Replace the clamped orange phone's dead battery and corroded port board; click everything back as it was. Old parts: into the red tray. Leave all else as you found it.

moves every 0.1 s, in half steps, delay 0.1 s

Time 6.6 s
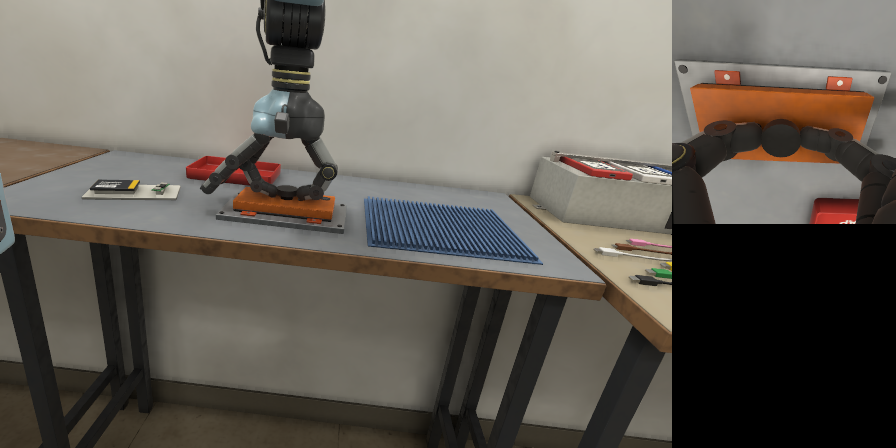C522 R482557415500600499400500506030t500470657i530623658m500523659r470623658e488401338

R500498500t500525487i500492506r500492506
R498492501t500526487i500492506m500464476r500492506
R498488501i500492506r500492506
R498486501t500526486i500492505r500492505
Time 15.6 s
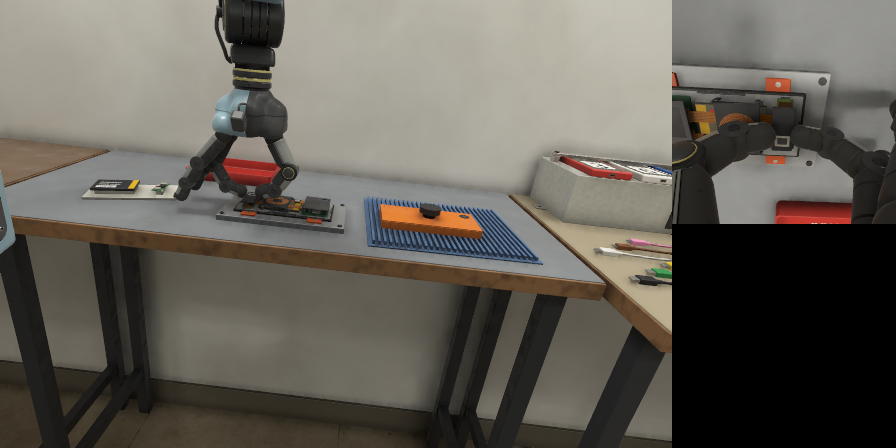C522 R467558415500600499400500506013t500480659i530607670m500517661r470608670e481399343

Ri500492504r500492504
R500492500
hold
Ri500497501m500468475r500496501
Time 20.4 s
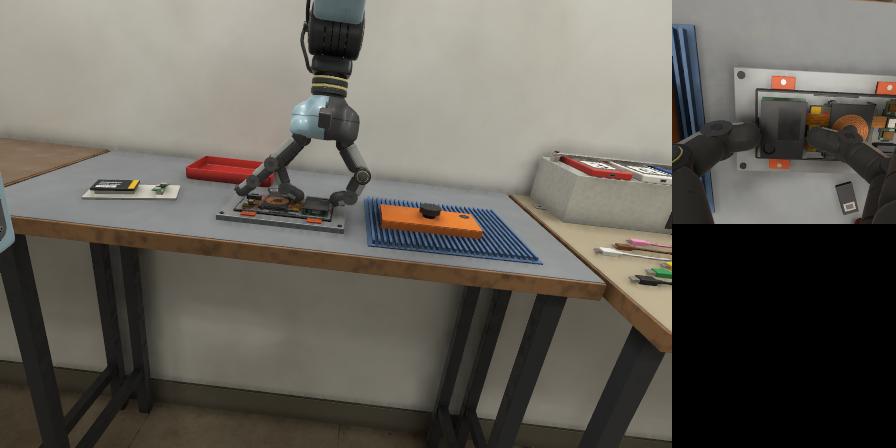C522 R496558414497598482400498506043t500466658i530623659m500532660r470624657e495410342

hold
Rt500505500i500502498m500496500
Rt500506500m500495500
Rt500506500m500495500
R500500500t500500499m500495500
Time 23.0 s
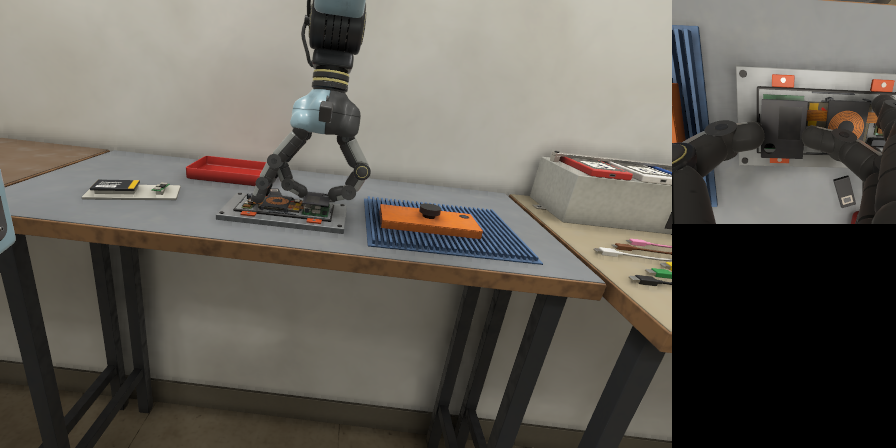C522 R496555414497598482400498506035t500469659i530595677m500527661r470598675e495409341

R502448529500524500500t500504498m500493497
R503462553501542502500i500502499m500495497r500501499e510514505
R504480570501554502500t500503499i500506497m500496498r500505497e528540517
R506496577501560502500i500510495r500509495e540556523
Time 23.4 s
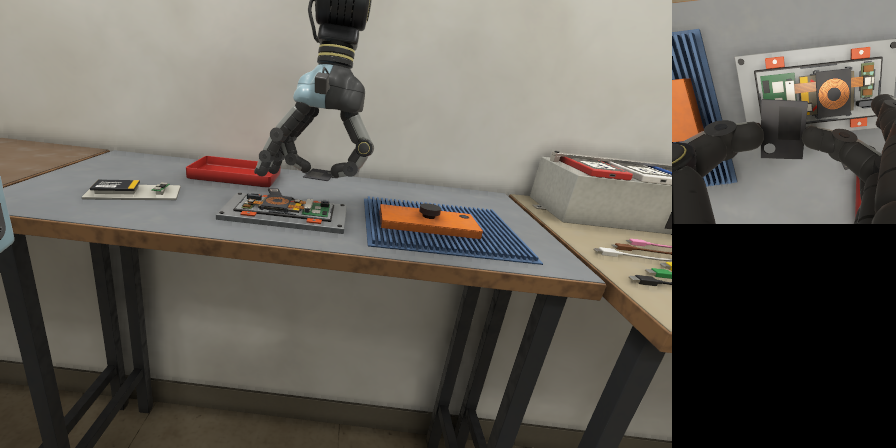C522 R496546420494598483402498521035t500469659i530595677m500527661r470595676e493407340

R505500580500560500500t500502499i500512494m500497499r500512494e539558526
R504504578500560500500i500511493r500512494e537558527
R504510578502560501500i500510494r500510494e535562527
R505524574502560501500i500508494r500507495e522554531
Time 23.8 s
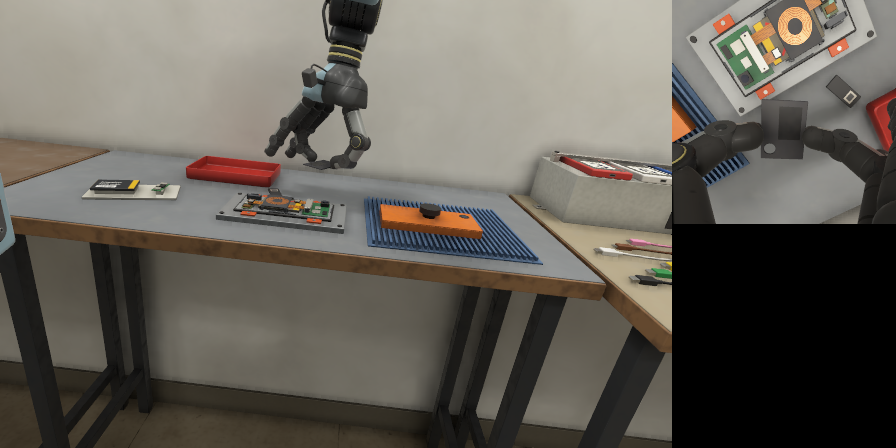C522 R497546437487598487423498564035t500469658i530608669m500528661r470609669e501418346

R505538565502558499500i500507495m500498499r500506496e507544538
R503554551502558499500i500505496r500505496
R502564535504556499500t500501499i500504497r500504497
R501562516504544499500i500503498
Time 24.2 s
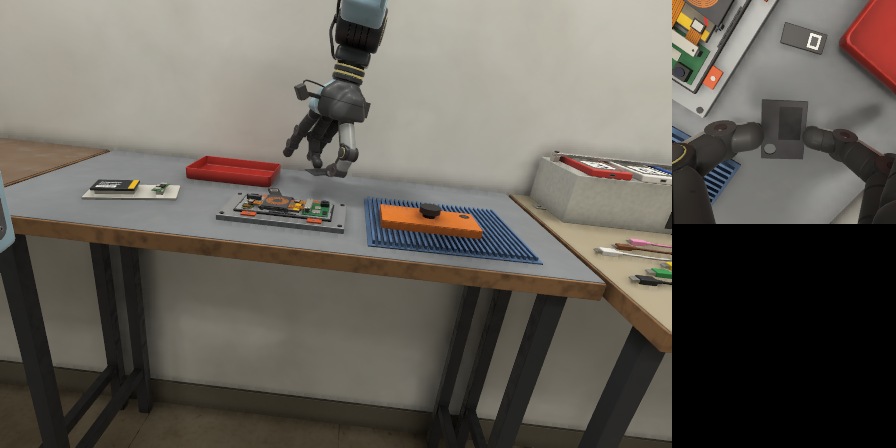C522 R497554450482598494455498589035t500469658i530616664m500528661r470616664e503428353

R499550504504528499500r500503498
R501536496502514499500
R502520493i500501499r500501499
R502510491r500502498
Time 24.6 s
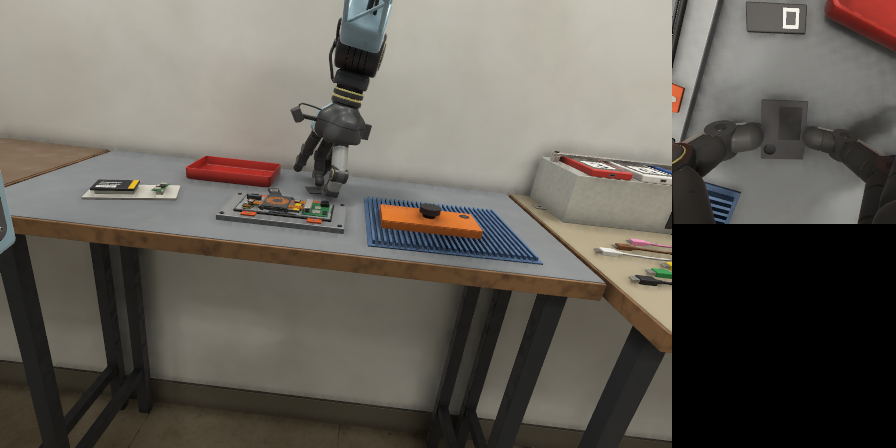C522 R498564451482598498472497596035t500469658i530619662m500528661r470620661e503431356

R502506493
Rr500499500
Rr500499501
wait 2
Rm500498499
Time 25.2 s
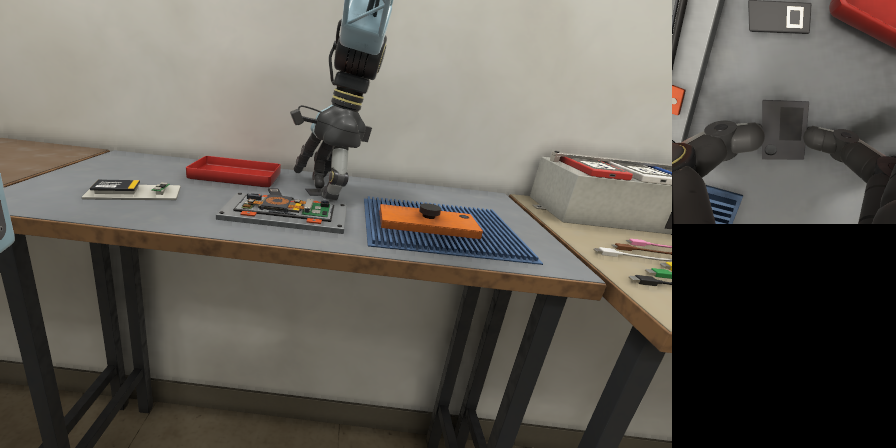C522 R498564450482598498472496596036t500470657i530620661m500529660r470621660e503431356

R501502498m500499500
Rt500499500m500501500
hold
R501498498t500498500m500502500
R501494498t500497500m500502500
R499480498t500497500m500503500r500499500
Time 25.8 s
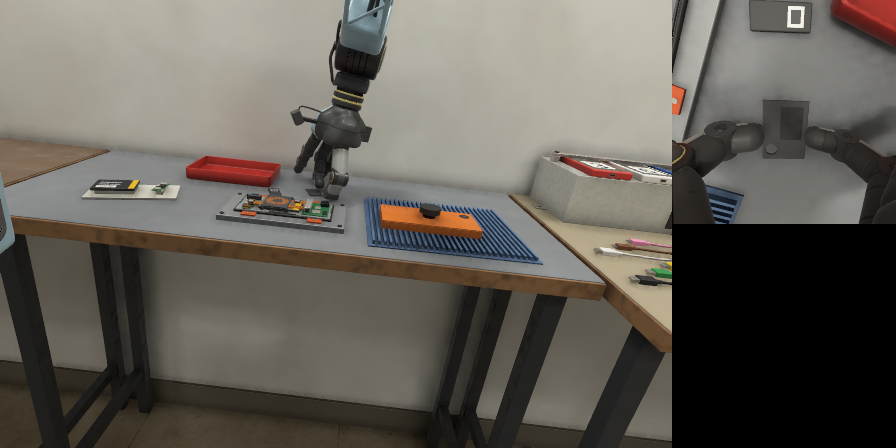C522 R498564450482598498472497596037t500469657i530620661m500530660r470621660e503431355

R497466497500496500500i500502499r500501499
R492452486500476500500t500498501i500503497r500503497
R483450470498456501500t500499501i500503497r500504497
R473460452498442501500i500503497r500503497
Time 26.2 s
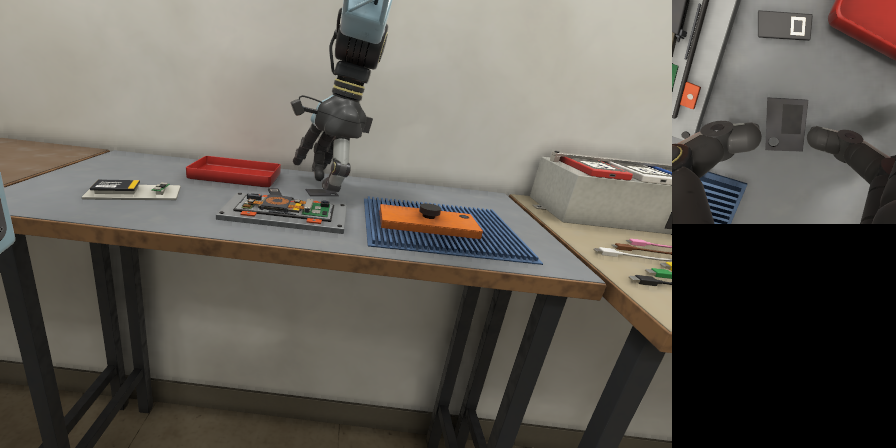C522 R497558449482598498467496594042t500467657i530621660m500532660r470621660e503428353

R464476442498438501500r500502498
R462490434498436501500
R462496434498438501500
R461500432498438499500e504482472
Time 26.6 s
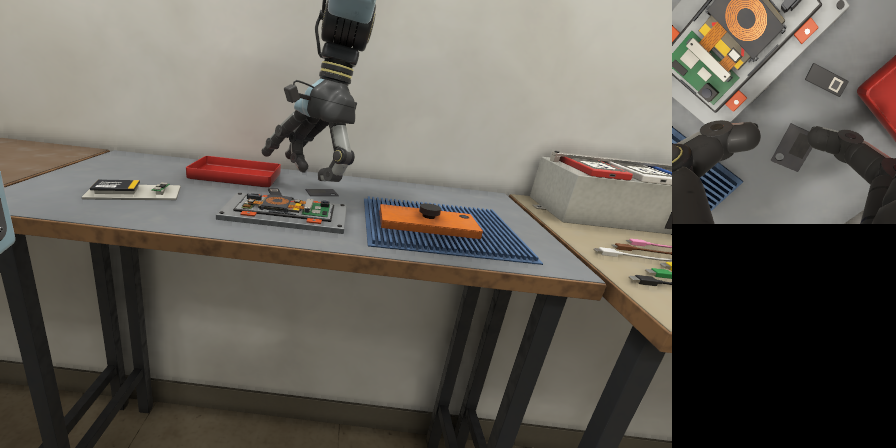C522 R492552440485598491435497576043t500466658i530624657m500532660r470624657e503422347

R462500434498438499500
R460500435498438499500
R462502434498440501500
R464512442498446501500
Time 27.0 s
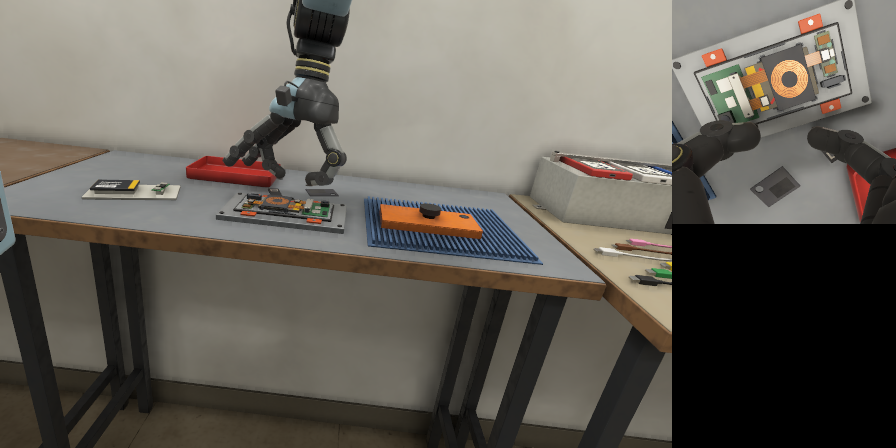C522 R484552424492598485407498536043t500466658i530624657m500532660r470624657e503417341

R474522454498456501500
R484528475498474501500
R493526490
R499520498
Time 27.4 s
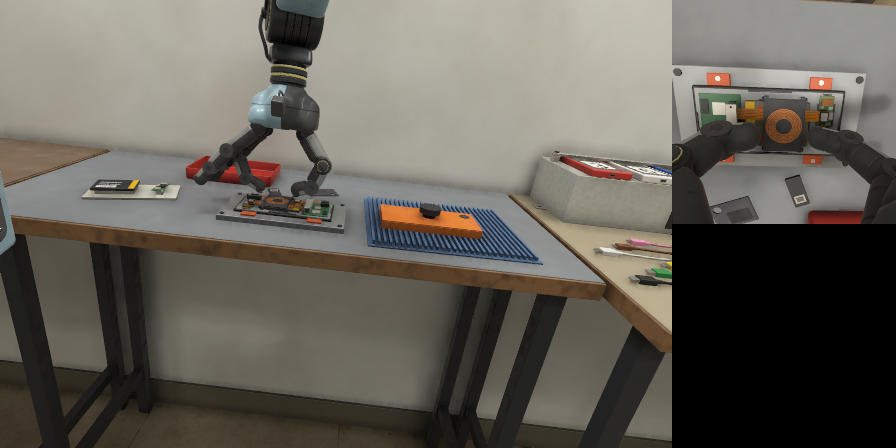C522 R479555415497598482400498507043t500466658i530624657m500532660r470624657e503416339

R500512500
hold
hold
Rt500503500m500498500
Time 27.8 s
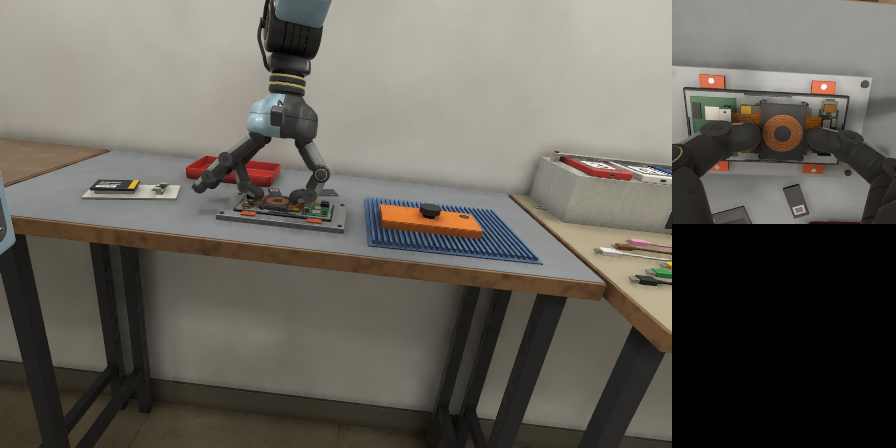C522 R478559415497598482400498506043t500466658i530624657m500532660r470624657e504417340

Rt500506500m500495500
Rm500495500
Rt500501500m500495500
Rt500499500m500495500
Rt500503499i500499501m500494498r500498502
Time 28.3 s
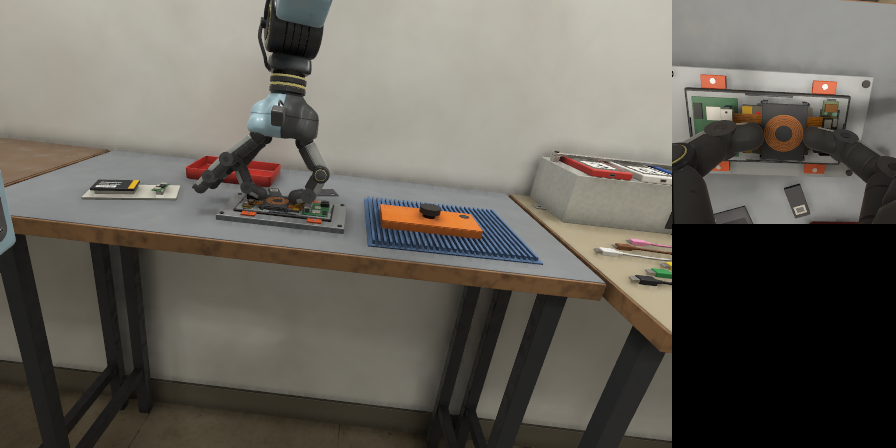C522 R479559415497598482400498506036t500469658i530624657m500528660r470624657e504417340

Rt500509496i500495505m500487494r500495504
Rt500514494i500493506m500481490r500493506
Ri500492506r500492506
R500498500t500516494i500492506m500478489r500492506
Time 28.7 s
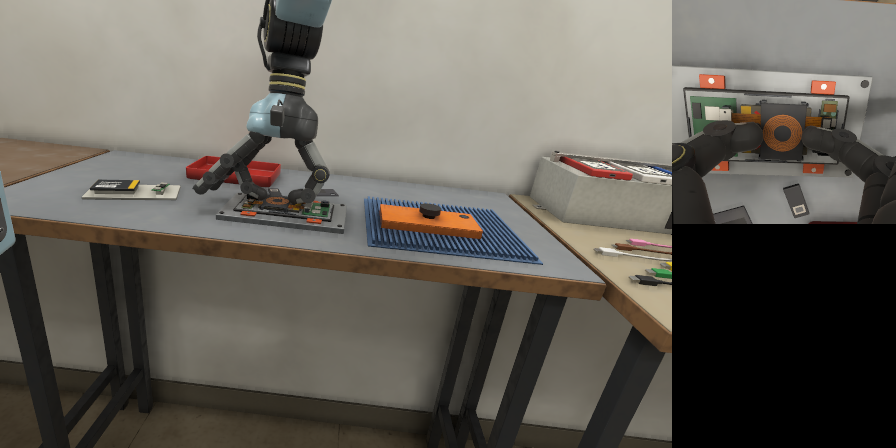C522 R478559415497598482400498506035t500468658i530621661m500527660r470620660e504417340

R500496500i500492506r500492506
Ri500492505r500492505
R500494500t500515493i500492505r500492505
Ri500492505r500492505
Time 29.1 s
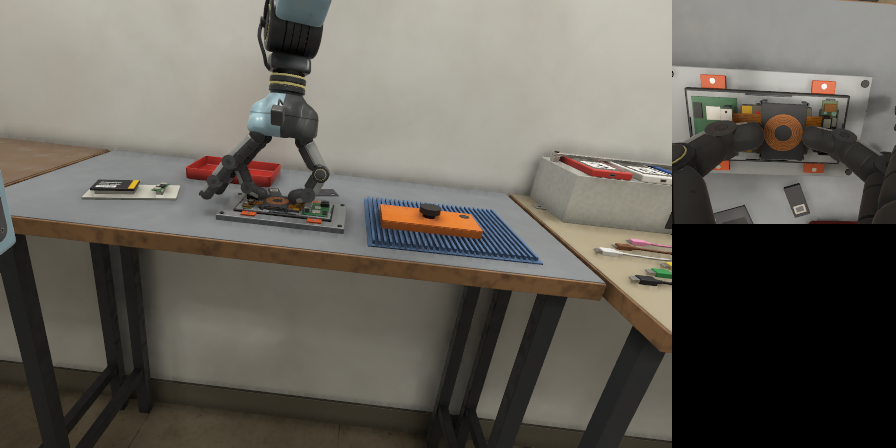C522 R479558415497598482400498506035t500469659i530611668m500527661r470611667e503417340

R498492501i500492505m500477488r500492505
Ri500492505r500492504
R500498500i500494503r500491504
hold
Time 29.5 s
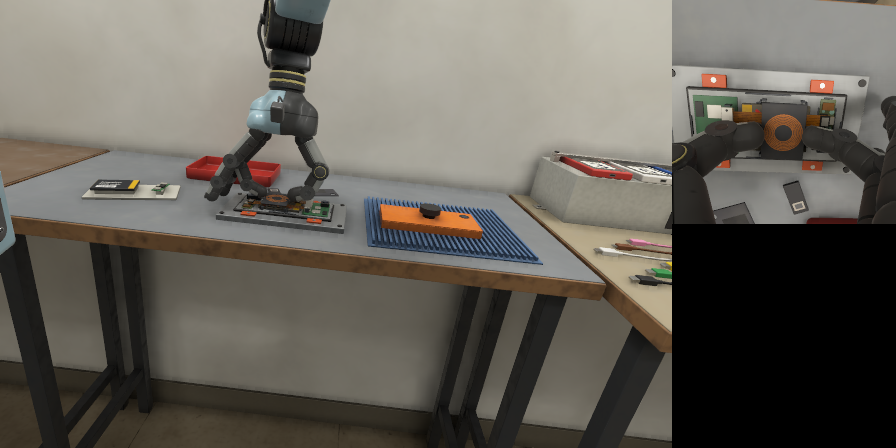C522 R478557415497598482400498506035t500469659i530601674m500527661r470601673e503416340

hold
Ri500498501r500498501
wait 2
R501486502t500511494i500498501m500482491r500499501
R506474507500502500500t500508496m500487494e499494490
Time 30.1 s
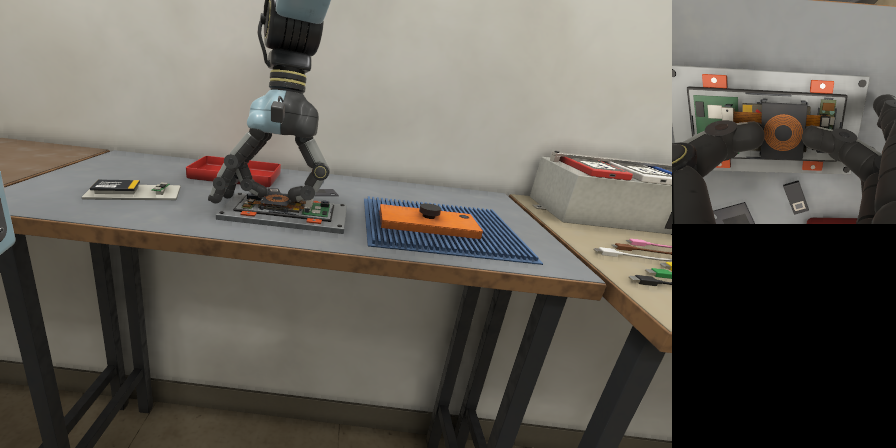C522 R479557415497598482400498506035t500469659i530596676m500527661r470594676e503416340

R523474529500506500500t500506497i500499500m500490495e506506498
R543486552500512500500t500505497m500492496e513524515
R559496572500514500500t500504498m500494497r500501500
R566498581500516500500t500503498i500504498m500495497r500505498
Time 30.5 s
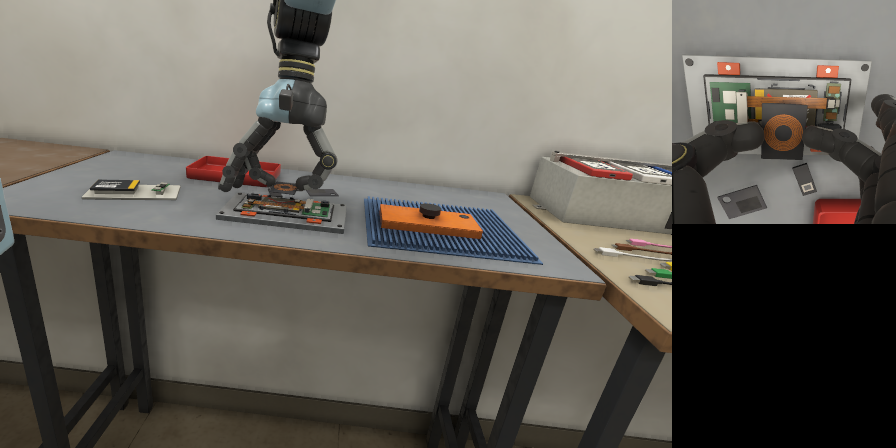C522 R481553418496598482400498508035t500469659i530595677m500528661r470594677e504418340

R568500582501516502500i500508496m500495498r500508496
R569500584501516502500t500502499i500511494m500496498r500511494
R571502583502518499500i500512494r500511493
R569502584502518499500i500511494m500497498r500511493
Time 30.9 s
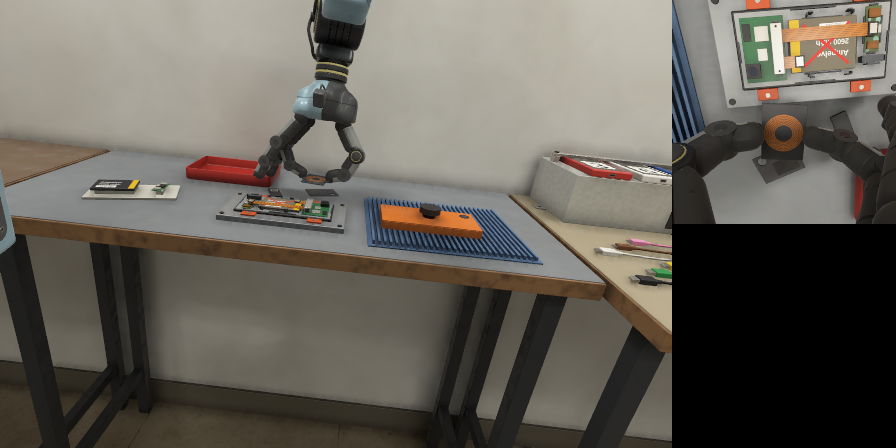C522 R496553436493598482402496521035t500469658i530601673m500528661r470601673e507428348

R567504584502516499500i500509494m500497499r500509494
R566510581502516499500i500506495r500508495
R559526572501516498500i500505496r500506496
R549540560501514498500i500505497r500505497
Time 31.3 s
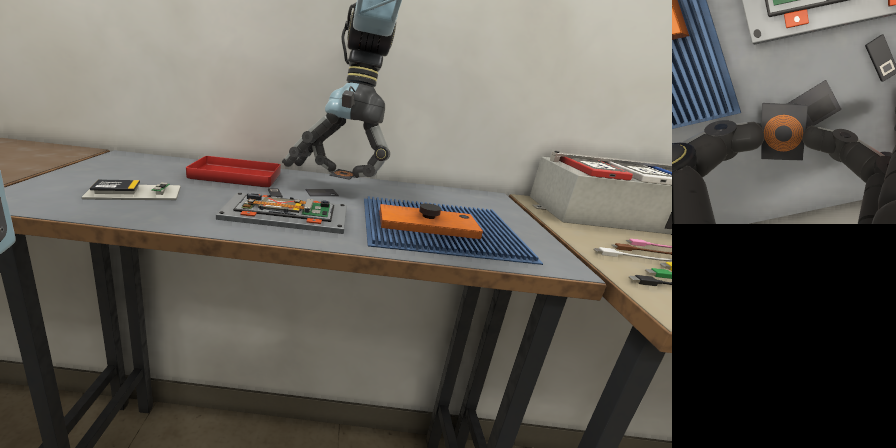C522 R509554453490598484405495532035t500469658i530613666m500528661r470613666e507441358

R530544539501510498500t500501499i500504497r500503498
R515540516502506499500r500502498
R507528502i500503498r500501499
R507518496m500498499
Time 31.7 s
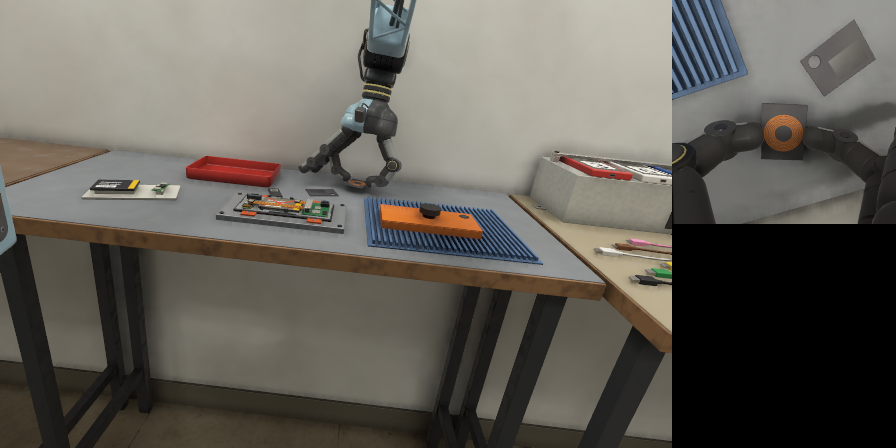C522 R516561462489598484408496539035t500469658i530618663m500528661r470618663e506453366

R507510496
Rr500501499
R502504499t500501500m500497499
Ri500502498
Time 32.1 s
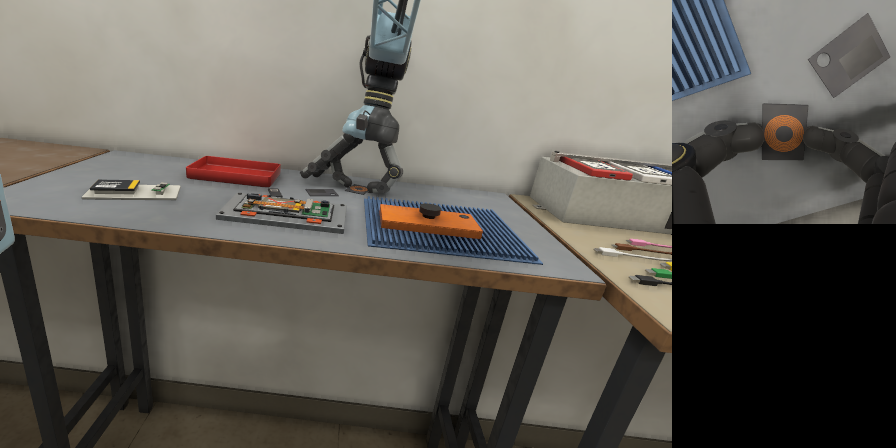C522 R518564462489598485408495540036t500469657i530620661m500528661r470620661e507454366

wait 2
Ri500502498m500498499
R500502500i500502499m500499500
Rt500499500m500501500
R500500500
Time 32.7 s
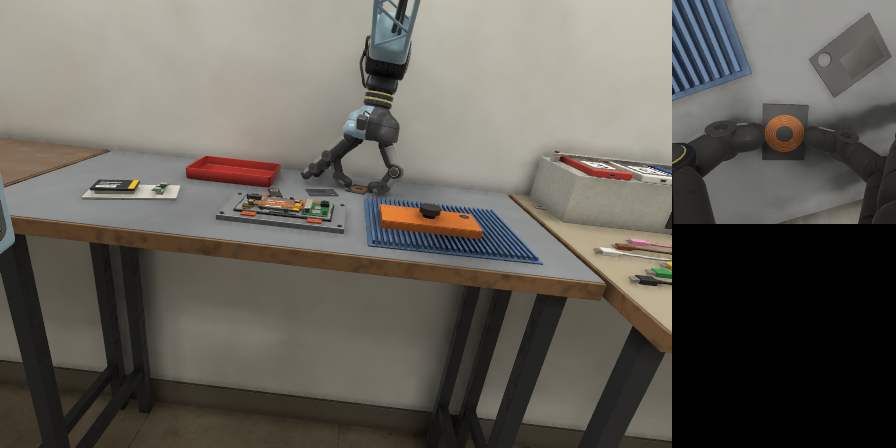C522 R518564462489598485408496540036t500470657i530618663m500529661r470620661e507454366

R500498500t500498500m500502500
R500494500t500497500i500499501m500502500
R498486501t500497500i500501500m500503500r500501499
R498482501i500503498r500503498
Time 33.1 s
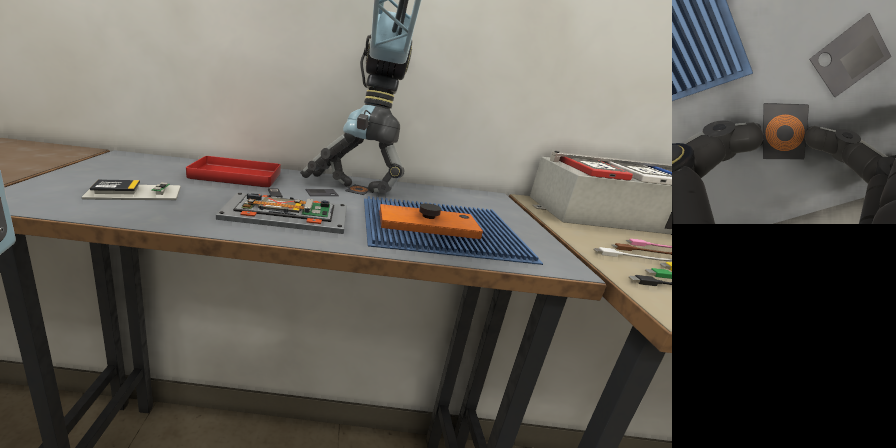C522 R518564462489598485408495540039t500468657i530620661m500530661r470620661e507453365

R500486500i500504497r500504497
Rt500499501i500503497
Ri500503497
R498500499r500501499
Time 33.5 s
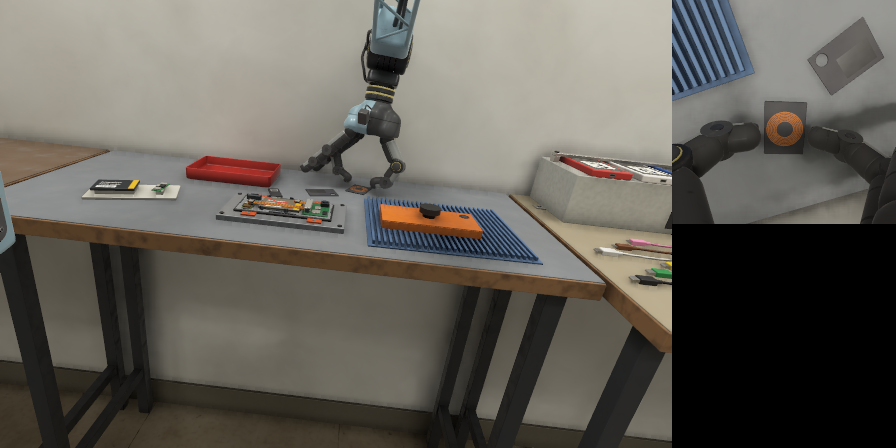C522 R518561462489598485408495540043t500466657i530622660m500532661r470624658e507452365

Ri500505496m500500499
hold
R500490500t500505500i500503497m500496500
R497476497498498501500t500508500m500492500
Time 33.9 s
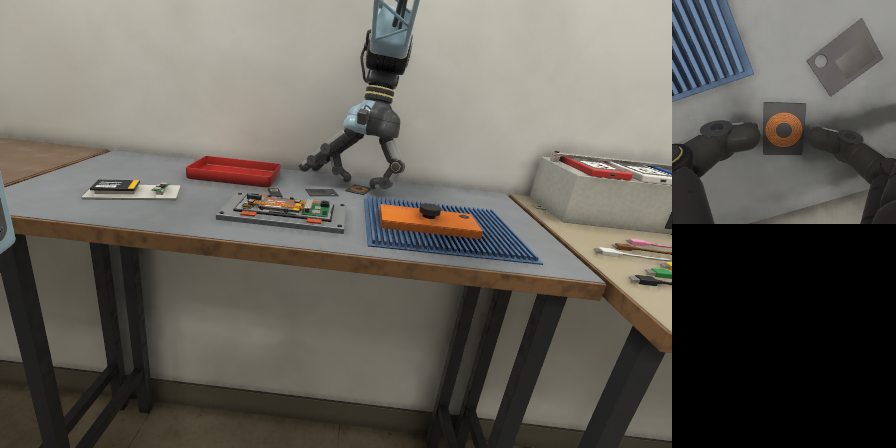C522 R518561461489598485408495540043t500466658i530625657m500532660r470624657e507452365

R488460481498492499500t500511500m500489500
R474454454496486499500t500511500m500488500
R459460427494484502500t500509500m500495500e509434447
R449476407492482502500m500495500e511434440
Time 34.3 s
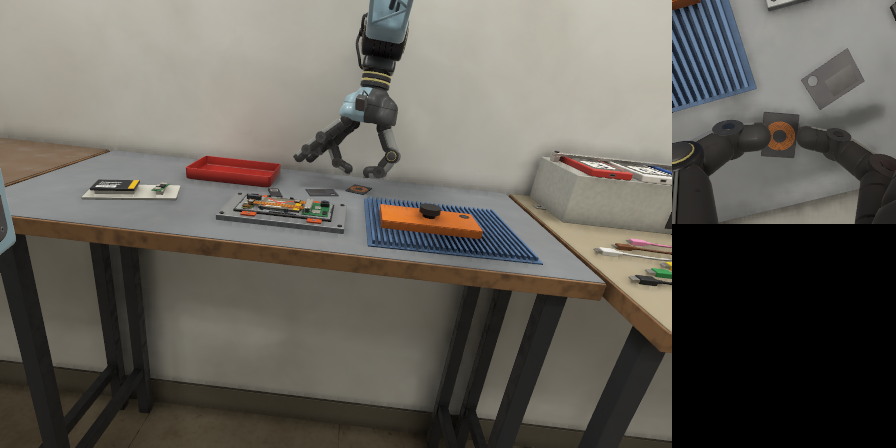C522 R514554456490598483406497534020t500477658i530625657m500520660r470624657e507445362

R443492398492480502500t500498499i500498501m500495498r500499501e509436439
R440496397492478500500i500500501m500499500r500501500e504438443
R440498395492478500500t500500499m500499500
R440500397492480500500t500502499m500497499r500499500
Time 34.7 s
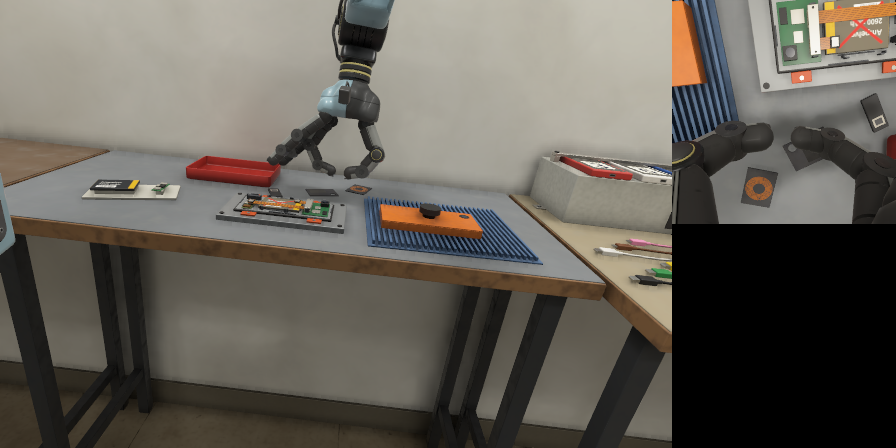C522 R505552438493597478402498522015t500478658i530623658m500517659r470624657e508432350

R444508404492482502500t500507497i500496504m500489495r500496504
R452518416492484502500t500502500i500501500m500500501r500501499
R468526441494488502500t500501501r500504496
R485528469m500506503
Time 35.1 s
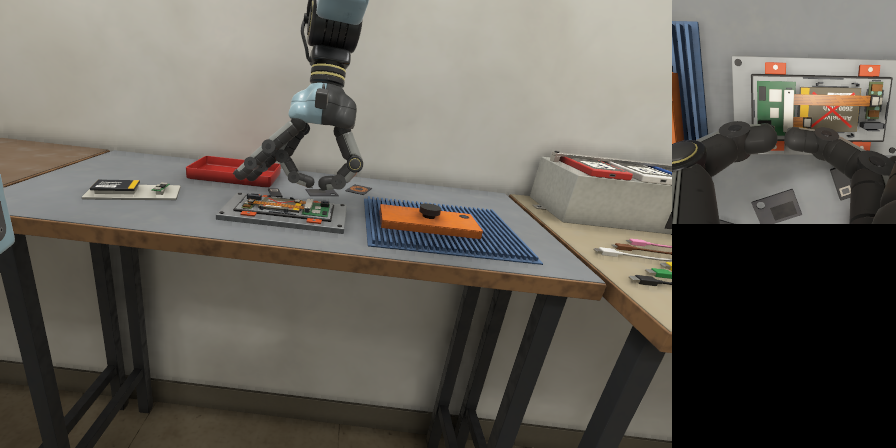C522 R493554417496596473400498508007t500481656i530624658m500512658r470622659e507422341

R496524493498498501500r500502498
R501518502
R501510502
hold
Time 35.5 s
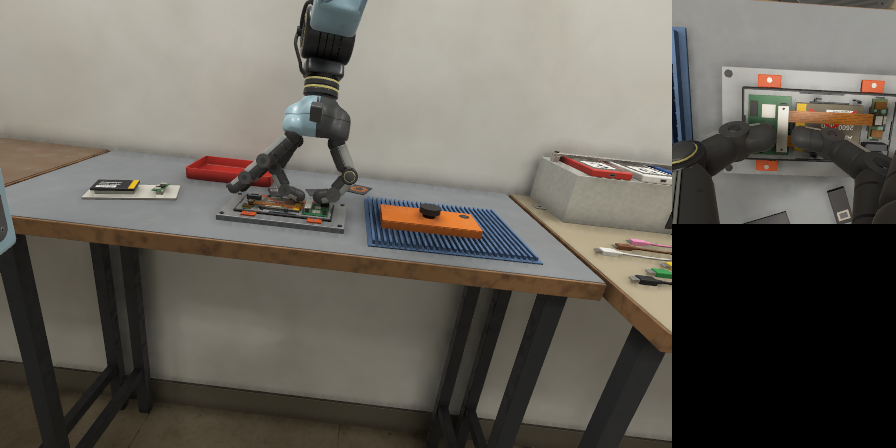C522 R492558415497596471400498506012t500481658i530623658m500517660r470625656e507423342

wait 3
Rt500502500m500498500
Rt500506500m500495500
hold
Rm500495500
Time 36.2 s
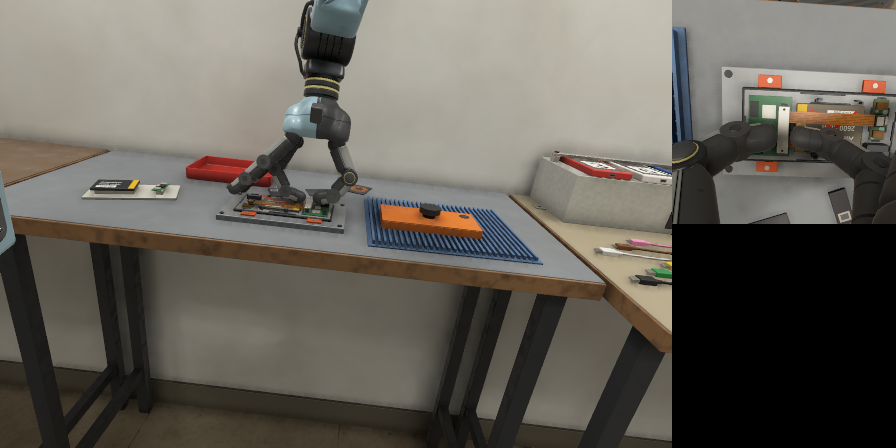C522 R492558415497596471400498506009t500482658i530623658m500515660r470625656e508423342

Rt500501500m500495500
Rt500499499m500499499
Rt500503497i500499500m500493495r500496503
Rt500508495i500496503m500488492r500493506
Rt500510494i500493506m500484490r500493506
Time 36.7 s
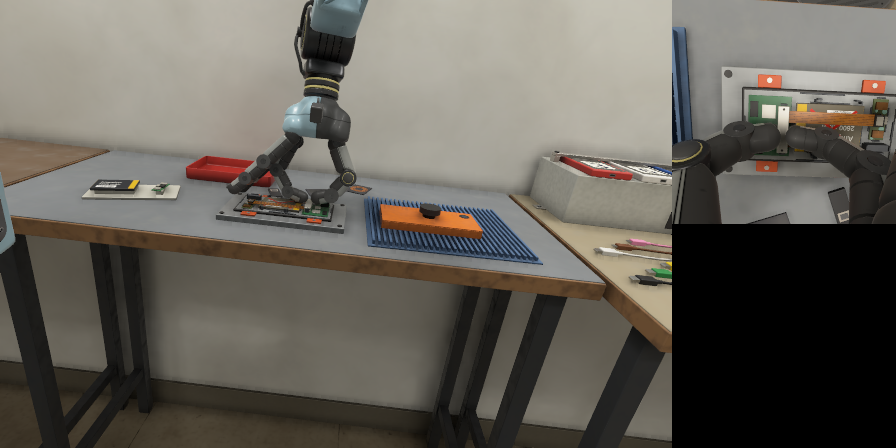C522 R492558415497596471400498506004t500485658i530622659m500512660r470624657e508423342

R500498500i500493505r500492506
R500496500t500511494i500495504m500483490r500492506
Ri500495503r500492506
R500494500i500494504m500483489r500492505
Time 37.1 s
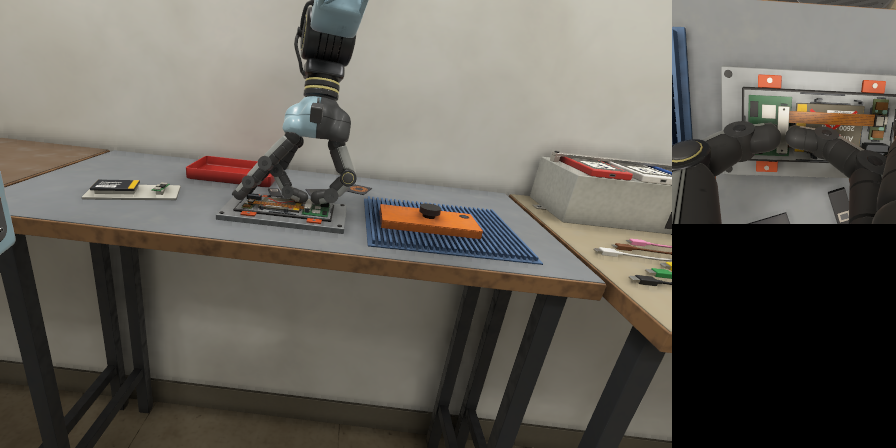C522 R492558415496596471400498506003t500485658i530612667m500512660r470617663e508423342

Rr500492505
R500494500i500494504r500492505
Rr500492505
R499498498
